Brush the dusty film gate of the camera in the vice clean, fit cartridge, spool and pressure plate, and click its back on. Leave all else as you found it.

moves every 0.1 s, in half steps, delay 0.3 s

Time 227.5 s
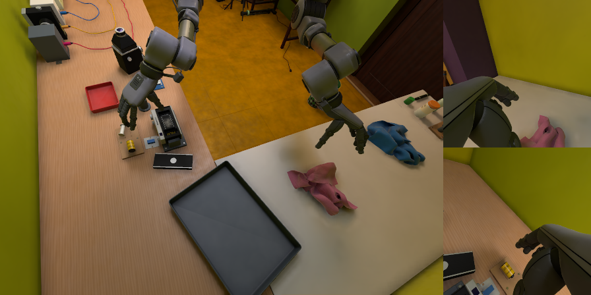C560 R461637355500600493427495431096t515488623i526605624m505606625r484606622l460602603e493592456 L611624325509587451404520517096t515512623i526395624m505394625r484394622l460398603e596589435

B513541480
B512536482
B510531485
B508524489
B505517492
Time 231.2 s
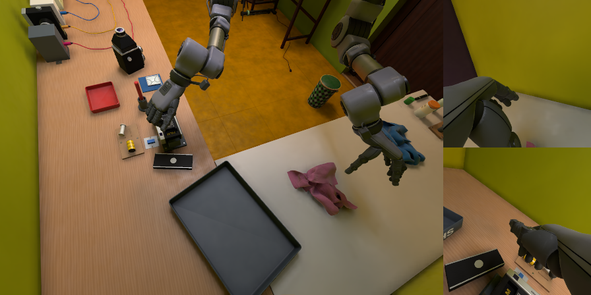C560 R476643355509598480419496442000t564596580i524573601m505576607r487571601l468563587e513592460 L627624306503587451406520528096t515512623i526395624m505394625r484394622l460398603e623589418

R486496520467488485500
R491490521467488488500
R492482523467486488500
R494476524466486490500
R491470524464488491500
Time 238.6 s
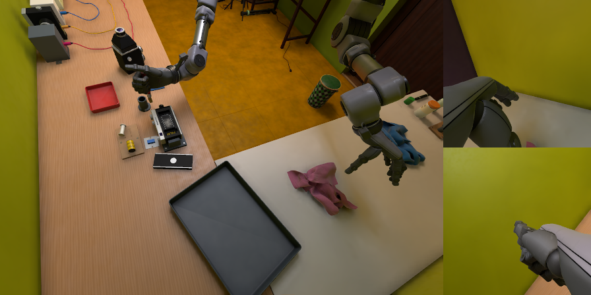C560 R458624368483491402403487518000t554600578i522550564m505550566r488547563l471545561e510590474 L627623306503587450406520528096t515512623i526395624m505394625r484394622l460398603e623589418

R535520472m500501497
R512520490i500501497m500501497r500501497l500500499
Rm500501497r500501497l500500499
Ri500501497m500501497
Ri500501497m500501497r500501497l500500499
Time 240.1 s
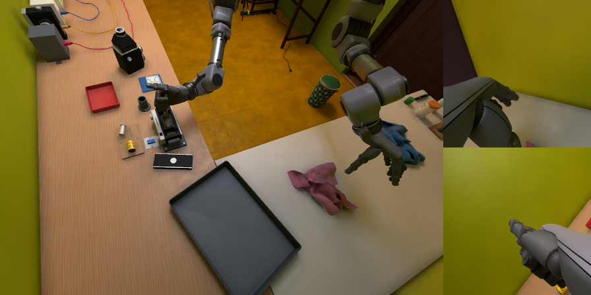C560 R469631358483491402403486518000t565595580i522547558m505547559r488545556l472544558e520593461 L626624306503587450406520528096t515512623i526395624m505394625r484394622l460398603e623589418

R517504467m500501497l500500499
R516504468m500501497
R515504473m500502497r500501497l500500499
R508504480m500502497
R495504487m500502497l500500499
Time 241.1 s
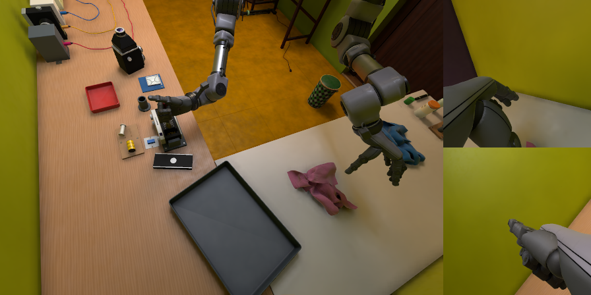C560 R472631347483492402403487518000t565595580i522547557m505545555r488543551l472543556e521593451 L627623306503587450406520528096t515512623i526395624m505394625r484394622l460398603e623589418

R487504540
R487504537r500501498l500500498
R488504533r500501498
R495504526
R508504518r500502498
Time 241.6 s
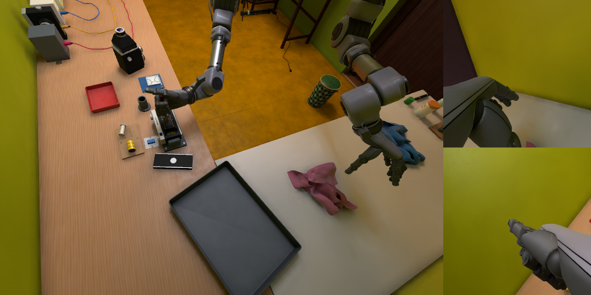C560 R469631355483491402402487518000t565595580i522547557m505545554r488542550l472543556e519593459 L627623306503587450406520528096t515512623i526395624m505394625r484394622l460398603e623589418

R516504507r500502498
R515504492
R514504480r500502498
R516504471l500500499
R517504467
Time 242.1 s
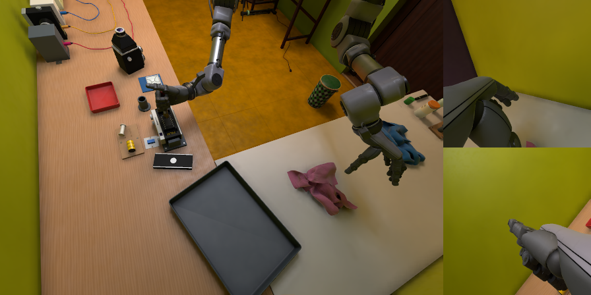C560 R470631358483491402403487518000t565595580i522546557m505545554r488542548l472542555e520593461 L627624306503587450406520528096t515512623i526395624m505394625r484394622l460398603e623589418

R517504467
R516504468l500500499
R515504473
R508504480
R495504487l500501499
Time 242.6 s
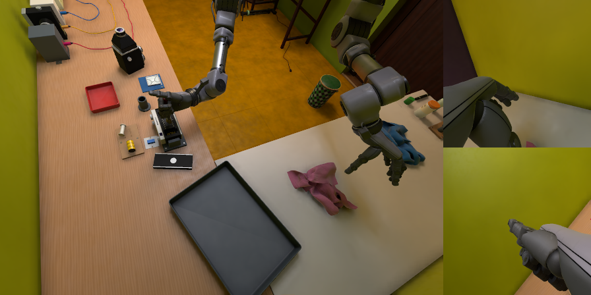C560 R473631349483492402403486518000t565595580i522546557m505544554r488542547l472542554e522593453 L626624306503587450406520528096t515512623i526395624m505394625r484394622l460398603e623589418

R489504500
R488504513
R489504526
R487504534
R486504539
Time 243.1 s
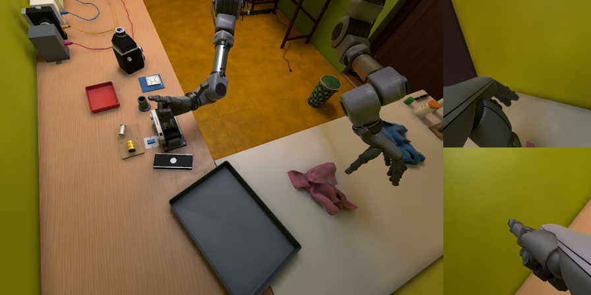C560 R472631347483492402403487518000t565595580i522546557m505544554r488542547l472542554e521593451 L627623306503587450406520528096t515512623i526395624m505394625r484394622l460398603e623589418

R486504539
R487504537
R488504533
R492496526
R498482514
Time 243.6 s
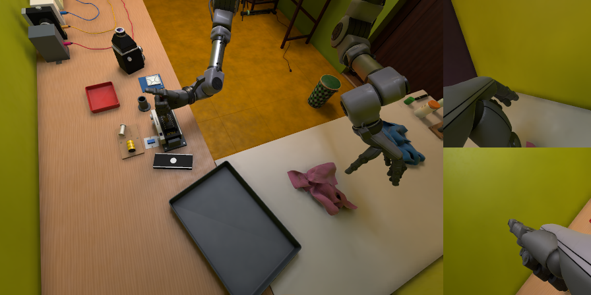C560 R468631355483491402402487518000t565595580i522546557m505544554r488542547l472542554e519593458 L627623306503587450406520528096t515512623i526395624m505394625r484394622l460398603e623589418

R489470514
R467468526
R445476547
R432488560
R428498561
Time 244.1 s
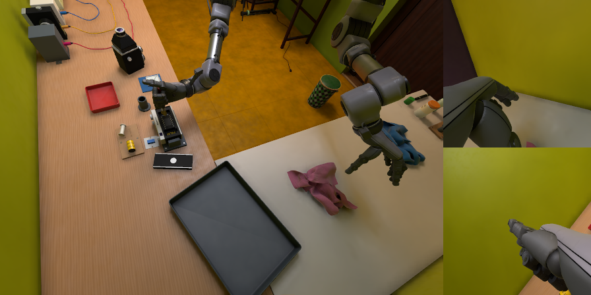C560 R465626361483491402403487518000t565595580i522546556m505544554r488542547l472542554e516592467 L627623306503587450406520528096t515512623i526395624m505394625r484394622l460398603e623589417

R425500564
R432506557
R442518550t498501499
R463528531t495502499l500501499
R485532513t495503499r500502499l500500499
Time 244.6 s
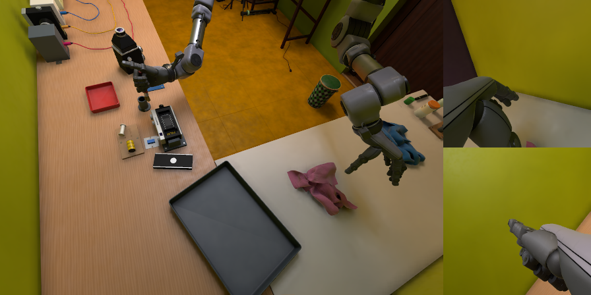C560 R446625377484491402402487518000t565595580i522546556m505545553r488542547l472542554e500587479 L627623306503587450406520528096t515512623i526395624m505394625r484394622l460398603e623589417

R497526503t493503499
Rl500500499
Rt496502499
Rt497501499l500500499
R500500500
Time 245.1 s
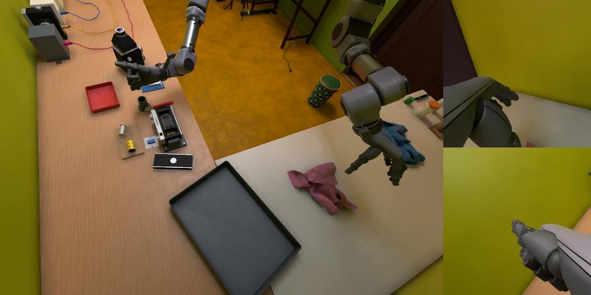C560 R441631381483490402402487518000t557599579i522546556m505545553r488542547l472542552e499588477 L627623306503587450406520528096t515512623i526395624m505394625r484394622l460398603e623589418

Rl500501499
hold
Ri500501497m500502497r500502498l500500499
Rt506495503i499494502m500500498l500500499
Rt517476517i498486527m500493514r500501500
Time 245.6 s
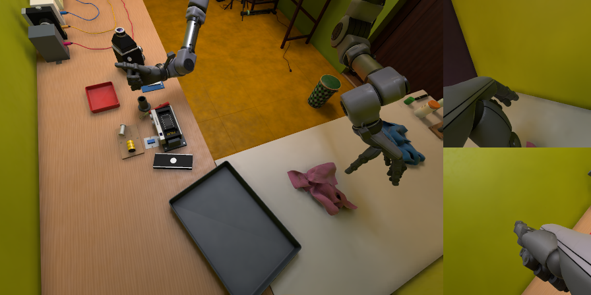C560 R441631381483491402403487518000t554600578i522546556m505545553r488542547l472543551e499587477 L627623306503587450406520528096t515512623i526395624m505394625r484394622l460398603e623589418

Rt512444537i499503559m500506553r500498505l500498502
Rt481415544i502546568m500541571r501497512l501496505
Rt448412530i505565544m500567556r500499516l501495507
Rt449438511i505555513m500552524r500499512l501498505
Rt470474500i503530497m500524503l500499504
Rt488488497m500512499r500500505l500499503
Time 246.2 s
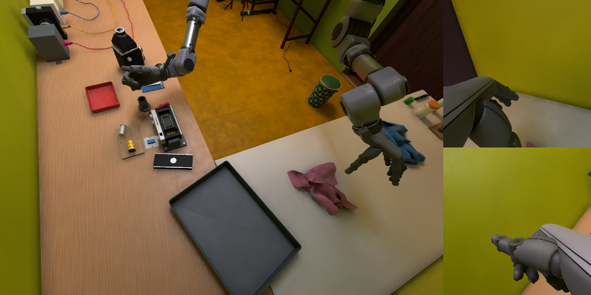C560 R441631381483491402403487518011t559534620i522561623m505559615r489539554l472540553e499587477 L627623306503587450406520528096t515512623i526395624m505394625r484394622l460398603e623589418

hold
R501502501502498504500t497504500i500495501m500496500
R506502505506494511500t499510501i499490501m500488500
R513504510509490520500t500513501i499488501m500488500
R515506514512486525500t500512500i499489500m500491500
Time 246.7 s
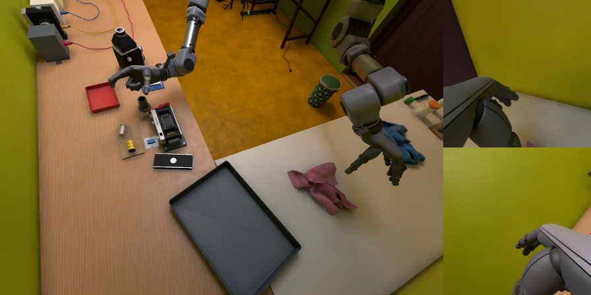C560 R441631381483491402403487518096t516489623i526605625m505605625r489539566l473537559e499588476 L627623306503587450406520528096t515512623i526395624m505394625r484394622l460398603e623589418

R517506514514484529500t500510500i499490500m500491500
R517504514514482529500t500510500i499490500m500489500
R520506514514482529500t500510500i499490500m500489500
R519506515514484529500t500510500i499490500m500489500
R517504514514484529500t500509500i499489500m500489500
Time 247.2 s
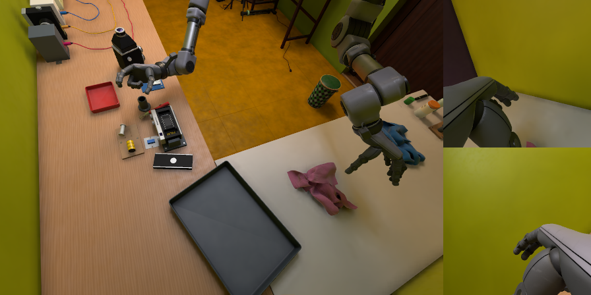C560 R445633384495498400406466505065t515507625i524587626m505587625r489540566l473537559e499587478 L627623306503587450406520528096t515512623i526395624m505394625r484394622l460398603e623589418

R519504512512484531500t500509500i499489500m500489500
R519504512514484529500t500510500i499494500m500495500
R519504512515482531500t500504500i499494500m500495500
R517504514514482529500t500504500m500497500
R517504514514484529500t500503499i500496499m500498499
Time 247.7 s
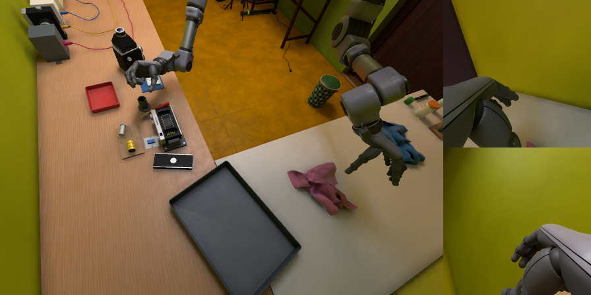C560 R451635387509512401420442485034t515521625i523571626m505570626r489540566l473537559e497586480 L627623306503587450406520528096t515512623i526395624m505394625r484394622l460398603e623589418

R520504514514484529500t501513497i499493498m500494498r500501498l500501499
R520504514514482532500t500502500i500500499m500499500r500501500l500501500
R519504512512482531500
R519508512514484529500i500503501r500500501l500500501
R519510512514484529500
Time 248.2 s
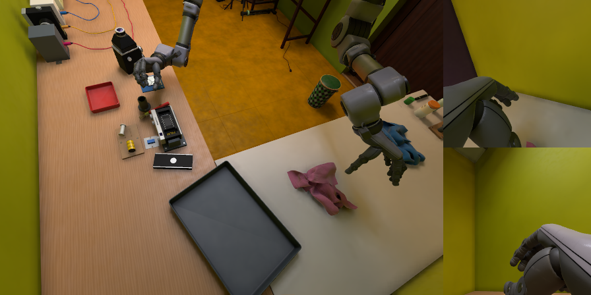C560 R456636391519529406442426466017t516532623i522563625m505564624r489540565l473538559e494584485 L627624306503587450406520528096t515512623i526395624m505394625r484394622l460398603e623589418

R517512511514482529500
R517516511514482529500
R516522509514484529500
R514528511515484531500
R513530510514484529500
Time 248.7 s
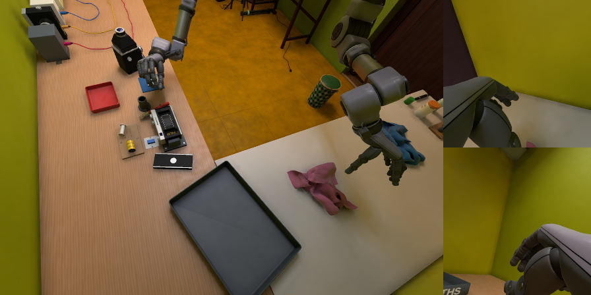C560 R461640394522546414470419449023t515528625i522566625m505565625r489540566l473538560e491581488 L627623306503587450406520528096t515512623i526395624m505394625r484394622l460398603e623589418

R510530510513484526500
R510526507510488521500
R507518504506492514500
R503510503503496506500
hold
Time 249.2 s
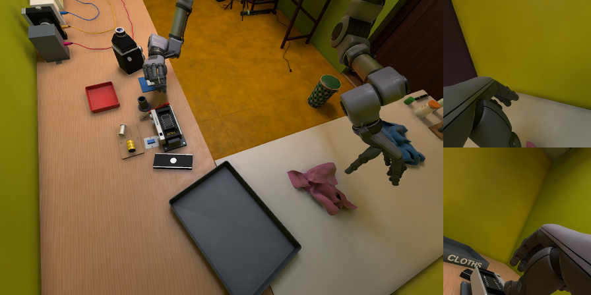C560 R465648397520562424499422437023t515528625i522566625m505565625r489540566l473538560e489580488 L627623306503587450406520528096t515512623i526395624m505394625r484394622l460398603e623589418

hold
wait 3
R501498499
hold
R501500499
hold
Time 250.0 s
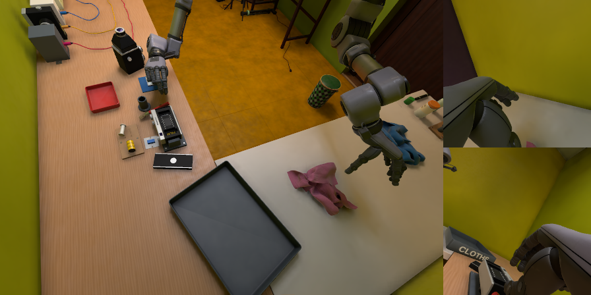C560 R465650398519564426504424435023t515528625i522566625m505565625r489540566l473538560e489580488 L627623306503587450406520528096t515512623i526395624m505394625r484394622l460398603e623589418

hold
R499512499500502497500
R496526499
R497538497498504496500
R496542496498506493500
R497538494498506493500
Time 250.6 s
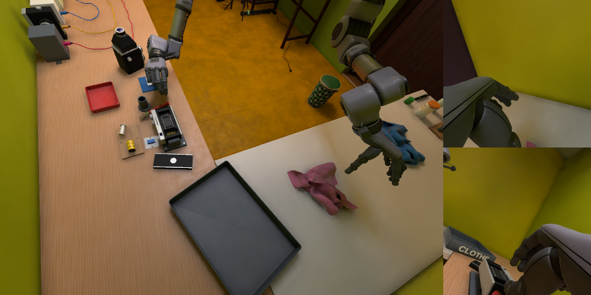C560 R465652397519564425503424436023t515528625i522566625m505565625r489540566l473538560e490582485 L627624306503587450406520528096t515512623i526395624m505394625r484394622l460398603e623589418

R500530492
R501522490
R503516489
R503510489
R501508490
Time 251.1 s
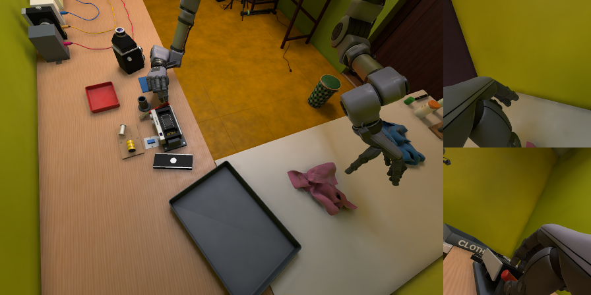C560 R465661395519562424497423437023t515528625i522566625m505565625r489540566l473538560e493587471 L627623306503587450406520528096t515512623i526395624m505394625r484394622l460398603e623589418

R501506493
hold
R500500500
hold
hold
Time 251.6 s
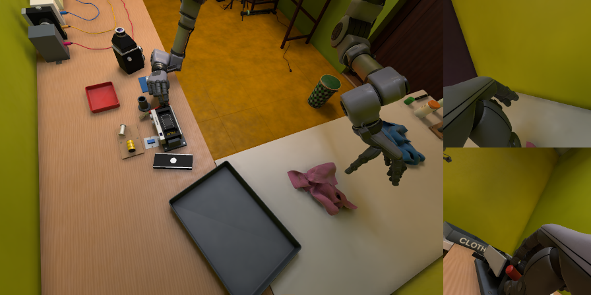C560 R465662393519562424497423437023t515528625i522566625m505565625r489540566l473538560e493588466 L627623306503587450406520528096t515512623i526395624m505394625r484394622l460398603e623589418

Rt500503500i500498500m500498500
Rt500506500i500495500m500495500
Rt500506500i499495500
Rt500506500i499494500m500495500
Rt500505500i499494500m500495500
Rt500502499i500498499m500499499
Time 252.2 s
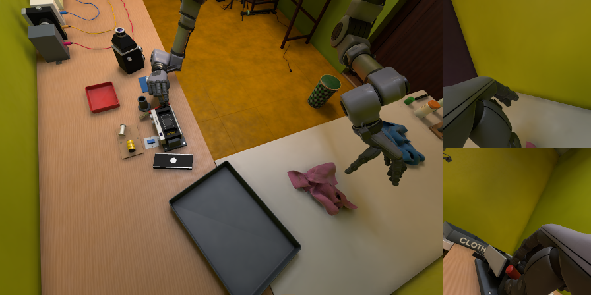C560 R465662393519562424497423436014t515533625i522562626m505562625r489540566l473538560e493588466 L627623306503587450406520528096t515512623i526395624m505394625r484394622l460398603e623589418

Rt501507497i500497498m500498498r500500499l500500499
Rt501512495i500495497m500496497r500500497l500500497
R499498501t501513496i499493498m500494498
R497484503m500494498r500500497
R496468504500502497500r500500497l500500498
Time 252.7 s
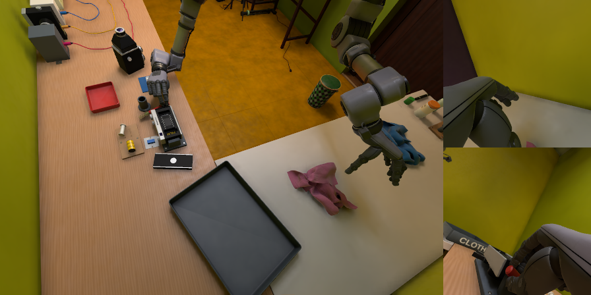C560 R465662393519562424497423436010t515535624i522561625m505560625r489540565l473538559e493588466 L627623306503587450406520528096t515512623i526395624m505394625r484394622l460398603e623589418

R492450509498510487500l500500498
R489442509497518477500r500500497l500500498
R487444507495520473500r500501497l500500498
R486450506494522472500
R485460505494524472500r500501497l500501498
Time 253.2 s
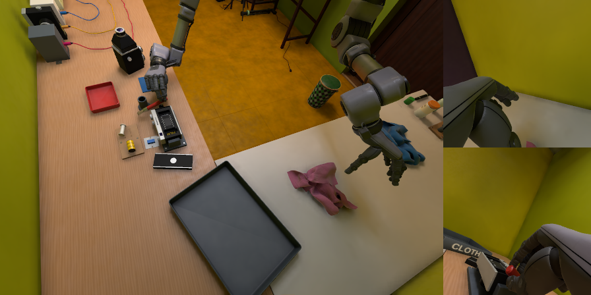C560 R464653395519560422487423437010t515535624i522560626m505560625r489541561l473538555e492584482 L627624306503587451406520528096t515512623i526395624m505394625r484394622l460398603e623589418

R485464505493524469500
R485468505493524469500
R485470505495524470500r500501499l500501498
R483472503495524470500
R482474502495524470500
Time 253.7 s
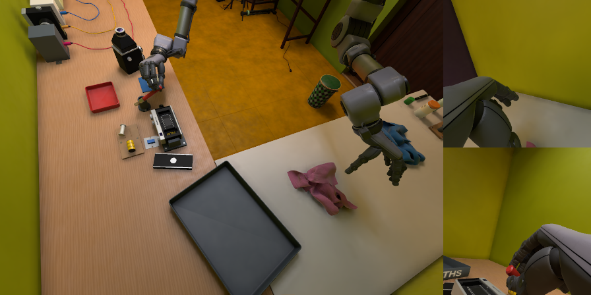C560 R459642396517551416454428447010t515535624i522560626m505560625r488542557l473539553e493579494 L627623306503587450406520528096t515512623i526395624m505394625r484394622l460398603e623589418

R482476502495524470500
R482478502495524470500
R480480503494524472500
R480480503495524470500
R480482503495522470500
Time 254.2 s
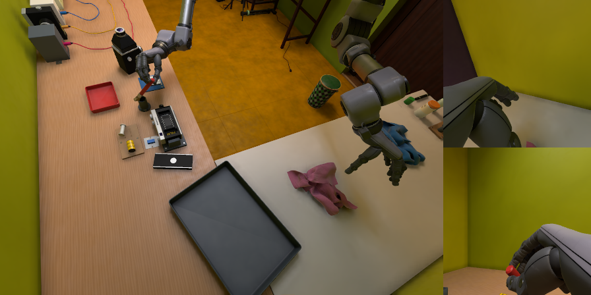C560 R455635396511543410427443463010t515535624i522560626m505560625r488543556l472540551e491574501 L627623306503587450406520528096t515512623i526395624m505394625r484394622l460398603e623589418

R479486502495522470500
R479488502495524470500
R479490502496524469500
R477492503496524469500
R477494503496522469500
